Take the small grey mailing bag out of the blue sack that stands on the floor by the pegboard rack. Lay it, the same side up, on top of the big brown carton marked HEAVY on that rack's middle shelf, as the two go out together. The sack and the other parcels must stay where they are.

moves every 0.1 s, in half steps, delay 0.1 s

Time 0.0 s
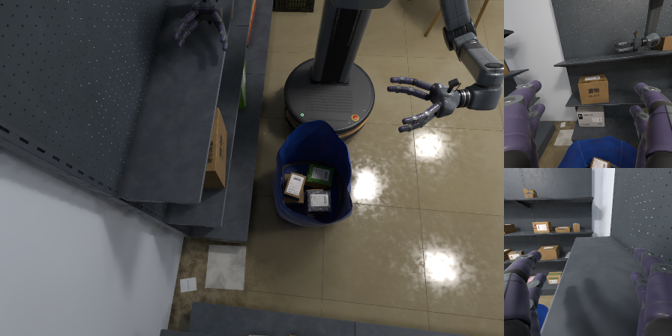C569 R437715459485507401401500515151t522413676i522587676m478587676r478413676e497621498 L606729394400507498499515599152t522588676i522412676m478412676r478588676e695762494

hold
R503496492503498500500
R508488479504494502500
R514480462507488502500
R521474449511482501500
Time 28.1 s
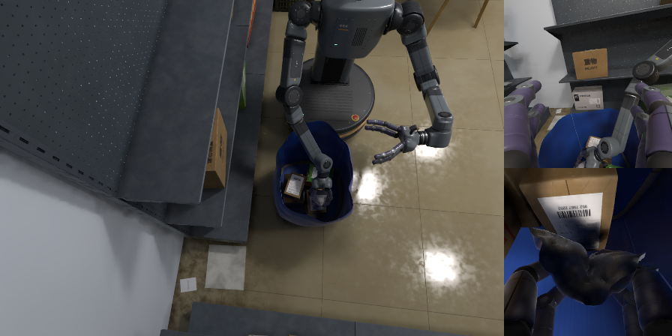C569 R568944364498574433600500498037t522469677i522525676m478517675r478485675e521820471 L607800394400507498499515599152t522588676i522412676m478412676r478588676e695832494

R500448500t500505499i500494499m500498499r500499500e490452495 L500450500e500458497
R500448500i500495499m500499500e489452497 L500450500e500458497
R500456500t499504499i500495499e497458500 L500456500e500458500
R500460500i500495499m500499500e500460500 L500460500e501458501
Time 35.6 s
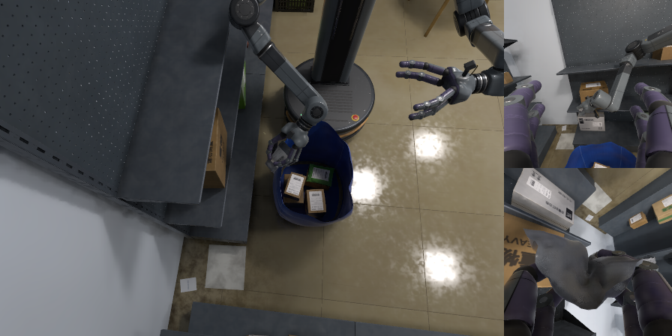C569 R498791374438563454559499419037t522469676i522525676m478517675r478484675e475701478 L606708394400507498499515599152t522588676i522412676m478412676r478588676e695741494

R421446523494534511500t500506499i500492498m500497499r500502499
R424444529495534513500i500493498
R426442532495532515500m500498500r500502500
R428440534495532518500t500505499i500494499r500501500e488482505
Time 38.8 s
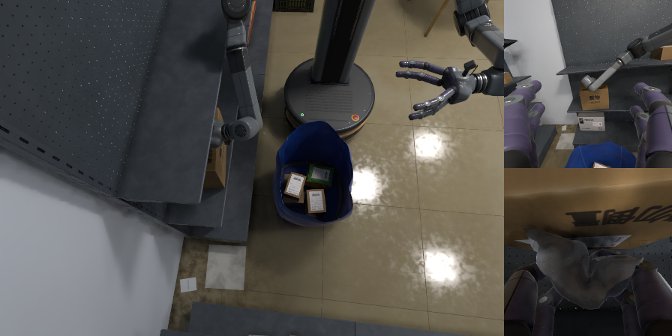C569 R414776392409540509491500400037t522469676i522526677m478518676r478483675e471700482 L606708394400507498499515599152t522588676i522412676m478412676r478588676e695741494

Rt500492503i500508503m500513504r500486505
Rt500466504i500536504m500543506r500456506
Rt500452500i500552500m500559502r500437501
Rt500457495i500549494m500559494r500444495
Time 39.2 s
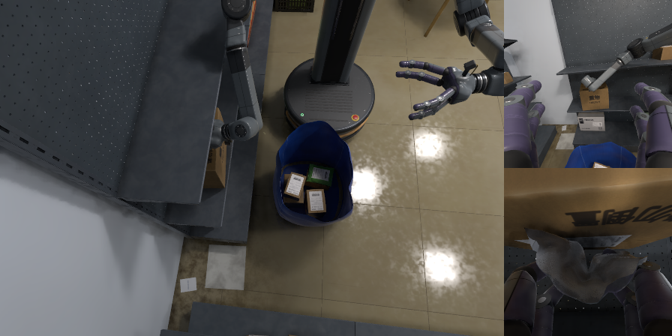C569 R414776392409540509491500400087t522445681i522551681m478543682r478457682e471700482 L606708394400507498499515599152t522588676i522412676m478412676r478588676e695741494

Rt500470492i500537490m500534493
Rt500487496i500516495r500487496
Rt500498500i500502499m500503499
Rt500503502i500495502
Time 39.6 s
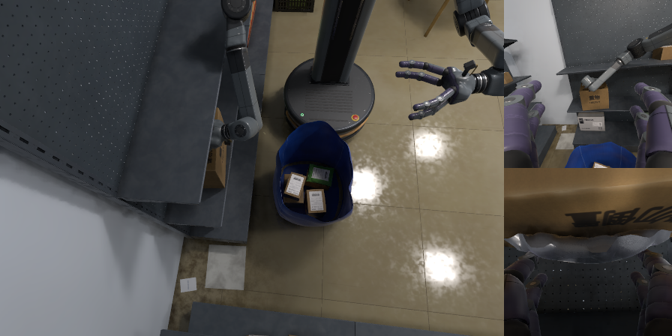C569 R414776392409540509491500400151t522408674i522593674m478587676r478413676e471700482 L606708394400507498499515599152t522588676i522412676m478412676r478588676e695741494

Rt500504501i500495502
hold
R508494500t500501500
R518488499
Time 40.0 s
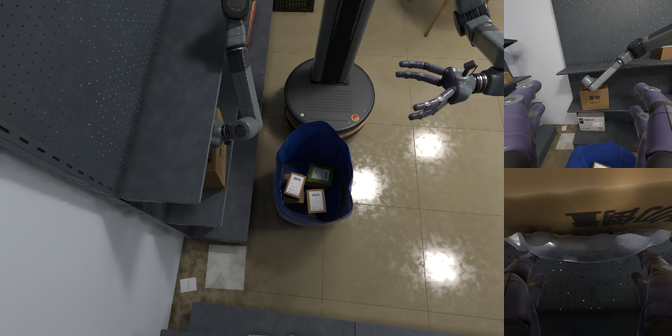C569 R414776392409540509491500400151t522412676i522588676m478588676r478413676e471700482 L606708394400507498499515599152t522588676i522412676m478412676r478588676e695741494

R534480496
R550476495500498500500e496486498
R570470493500496500500e494482500
R587468494499492499500e491484502
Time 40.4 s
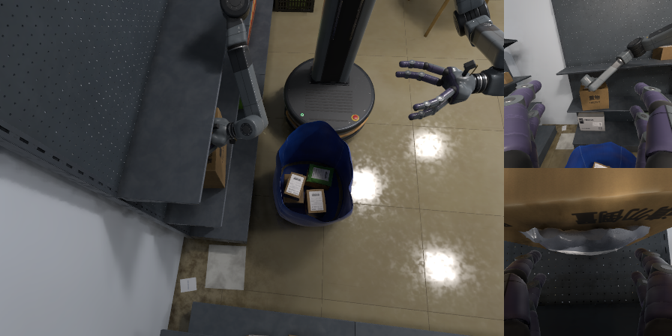C569 R421772391409541508492500400151t522412676i522588676m478588676r478413676e470698483 L606708394400507498499515599152t522588676i522412676m478412676r478588676e695741494

R597470493500488497500e493488501
R597474493500486497500e497492500
R598476492500486497500e502494496
R597478493500486497500e505494490
